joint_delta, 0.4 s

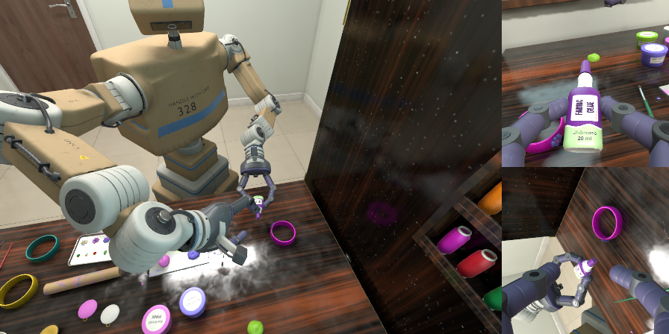R joints -47 131 36 71 -19 65 -111, 522 -323 930, 18 73 -66, -9 -65 -75, 44, tips 0 -31 146, 0 30 147. L joints 54 -3 -70 85 -7 -34 135, 479 -204 838, 55 -79 -25, -83 -56 -5, 23, tips 0 19 145, 0 -20 146. Torso joints 332. Camera 667 -556 1349, -38 62 -68, 85 53 1

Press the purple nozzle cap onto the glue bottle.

R503502494490499512498501t500499500i500500500 L529482572482251410643485t500469484i500546471
